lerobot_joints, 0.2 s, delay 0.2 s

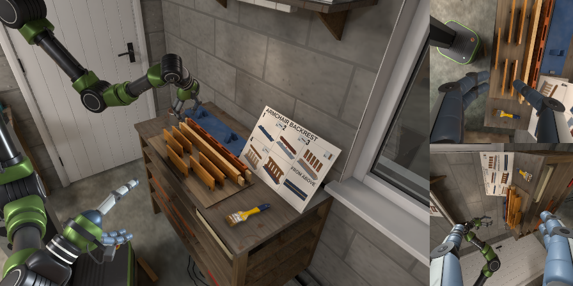R joints 69 8 96 115 -106 115, 404 -460 383, 65 67 -35, -29 -21 -93, 126, tips 0 -75 146, 12 74 147, -12 74 147. L joints -27 30 91 143 98 33, 607 48 335, -8 19 -98, 92 40 0, 40, tips 0 29 145, 12 -28 147, -12 -28 147. Torso joints 775. Base. Camera 512 -938 901, 17 79 -59, 98 -21 0
{"right_j1.pos": 68.9, "right_j2.pos": 8.1, "right_j3.pos": 95.9, "right_j4.pos": 115.0, "right_j5.pos": -105.7, "right_j6.pos": 114.9, "right_grip.pos": 100, "right_thumb_x.pos": 0.0, "right_thumb_y.pos": -74.9, "right_thumb_z.pos": 145.6, "right_index_x.pos": 11.5, "right_index_y.pos": 73.7, "right_index_z.pos": 146.7, "right_middle_x.pos": -11.5, "right_middle_y.pos": 73.7, "right_middle_z.pos": 146.7, "left_j1.pos": -26.9, "left_j2.pos": 30.2, "left_j3.pos": 90.6, "left_j4.pos": 143.1, "left_j5.pos": 97.8, "left_j6.pos": 33.2, "left_grip.pos": 31, "left_thumb_x.pos": 0.0, "left_thumb_y.pos": 28.7, "left_thumb_z.pos": 145.2, "left_index_x.pos": 11.5, "left_index_y.pos": -28.1, "left_index_z.pos": 146.6, "left_middle_x.pos": -11.5, "left_middle_y.pos": -28.1, "left_middle_z.pos": 146.6, "t1.pos": 775.4, "forward.pos": 0.0, "left.pos": 0.0, "turn_left.pos": 0.0}

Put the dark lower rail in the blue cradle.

{"right_j1.pos": 69.0, "right_j2.pos": 8.1, "right_j3.pos": 95.8, "right_j4.pos": 115.1, "right_j5.pos": -105.8, "right_j6.pos": 114.9, "right_grip.pos": 100, "right_thumb_x.pos": 0.0, "right_thumb_y.pos": -74.8, "right_thumb_z.pos": 145.6, "right_index_x.pos": 11.5, "right_index_y.pos": 73.6, "right_index_z.pos": 146.8, "right_middle_x.pos": -11.5, "right_middle_y.pos": 73.6, "right_middle_z.pos": 146.8, "left_j1.pos": -26.9, "left_j2.pos": 30.2, "left_j3.pos": 90.7, "left_j4.pos": 143.0, "left_j5.pos": 97.8, "left_j6.pos": 33.2, "left_grip.pos": 32, "left_thumb_x.pos": 0.0, "left_thumb_y.pos": 28.8, "left_thumb_z.pos": 145.2, "left_index_x.pos": 11.5, "left_index_y.pos": -28.4, "left_index_z.pos": 146.6, "left_middle_x.pos": -11.5, "left_middle_y.pos": -28.4, "left_middle_z.pos": 146.6, "t1.pos": 775.4, "forward.pos": 6.3, "left.pos": 14.0, "turn_left.pos": -1.1}
